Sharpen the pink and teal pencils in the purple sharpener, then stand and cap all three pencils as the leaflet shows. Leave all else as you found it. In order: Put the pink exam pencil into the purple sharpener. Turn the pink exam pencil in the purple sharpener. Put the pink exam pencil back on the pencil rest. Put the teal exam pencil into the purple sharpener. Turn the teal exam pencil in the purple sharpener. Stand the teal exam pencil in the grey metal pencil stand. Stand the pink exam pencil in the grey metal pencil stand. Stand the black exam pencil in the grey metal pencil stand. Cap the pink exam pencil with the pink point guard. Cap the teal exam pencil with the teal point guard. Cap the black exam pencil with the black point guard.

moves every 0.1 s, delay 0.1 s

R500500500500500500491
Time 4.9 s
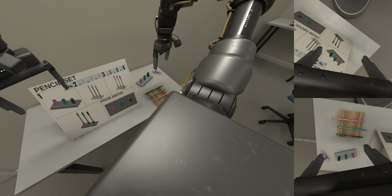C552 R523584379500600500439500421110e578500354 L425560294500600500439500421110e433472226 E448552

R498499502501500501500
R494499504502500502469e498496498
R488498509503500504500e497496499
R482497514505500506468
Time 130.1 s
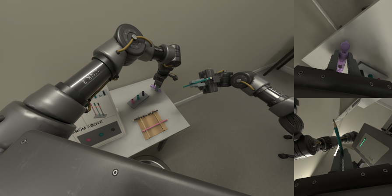C552 R552578331407485466520557420005e635574282 L520633373484598507459500409024e486540333 E514552

L500510500500500500500
L500506500
L500502499
L500500499
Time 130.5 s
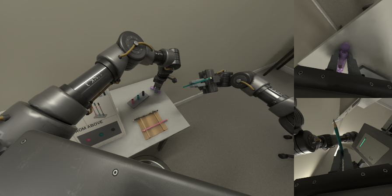C552 R552578330407485466520556420005e635574282 L520636373483598507459500409024e486543333 E514552

L500498499
L500497500
L500497500498500496500
L499498500496500491500
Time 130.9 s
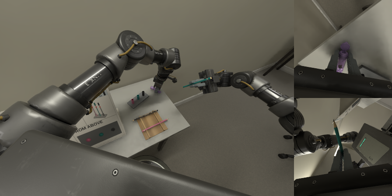C552 R552578330407485466520556420005e635574282 L520635373484598507459500409024e486542333 E514552

L499499501495500488500
L499501501495500488500
L500503500496500492500
L500503500497500495500
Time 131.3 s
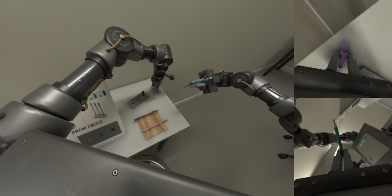C552 R552578330407485466520556420005e635574282 L520635373499600501459500409024e476541338 E514552

L500502499
hold
hold
L500500500
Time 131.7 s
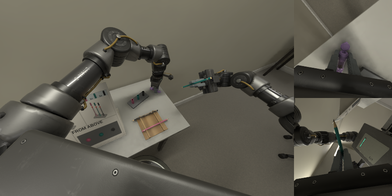C552 R552578331407485466520556420005e635574282 L519636373502600499458500409024e472542339 E514552

hold
L500500500500500500523
hold
hold
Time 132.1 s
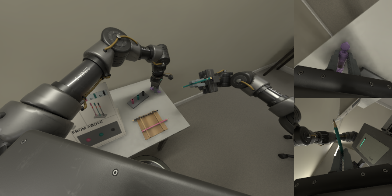C552 R552578331407485466520556420005e635574282 L519636373501600499458500409024e472542339 E514552

hold
hold
hold
L500498500
